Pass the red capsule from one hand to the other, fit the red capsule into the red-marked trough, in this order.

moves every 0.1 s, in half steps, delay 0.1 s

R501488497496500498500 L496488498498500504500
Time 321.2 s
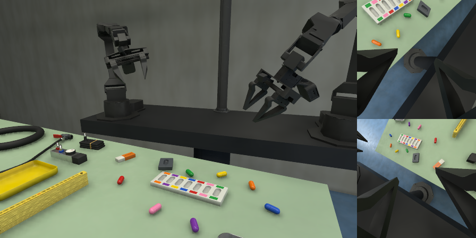C515 R464516431533574442407516468066 L546535389444580521486466593066

R501492490495500503500
R502498477489500509500
R498514461484500523500
R496532446477500534496
R494540432470496541500
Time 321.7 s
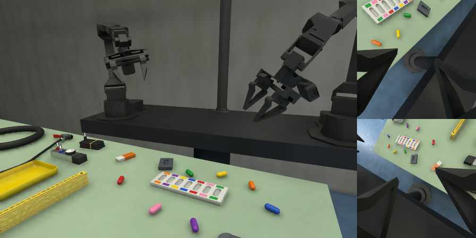C515 R463518427525574438405506469062 L546535389444580521486466593066

R494542425465492545500
R495544422465488545500
R495542422468484542497
R496540421470480539500
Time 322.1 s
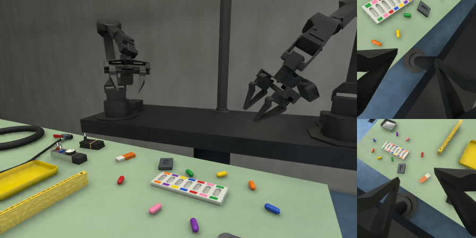C515 R462525415511566426407480468059 L546535389444580521486466593066

R498534420472476535500
R497534418480472528500
R499536422488466522497
R501536421493458507500
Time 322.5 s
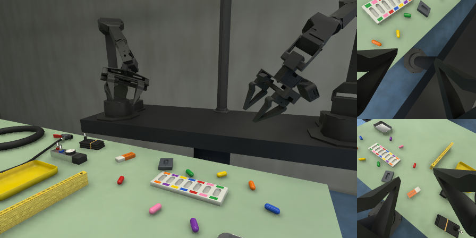C515 R461532404511559420417462460056 L546535389444580521486466593066

R501538421496448491500
R499536422498444482500
R496536424498442482497
R495528422498442482500
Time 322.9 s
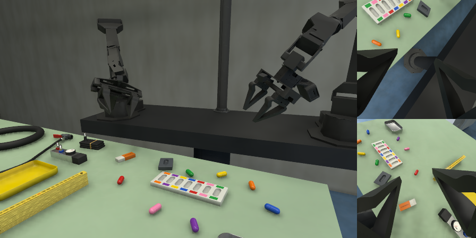C515 R462539394532558425427465441053 L546535389444580521486466593066

R495530427506440484500
R497536433517434489500
R496540438528428499497
R493544442535422518500
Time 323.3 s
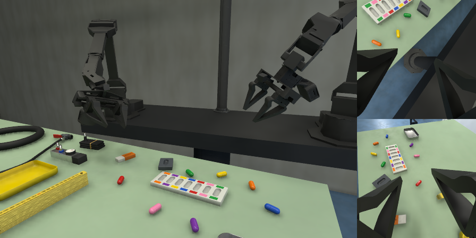C515 R462544384559557443447473419050 L546535389444580521486466593066

R490546444542422535500
R485550448541430552500
R484552450535444565500
R490558459526460562500
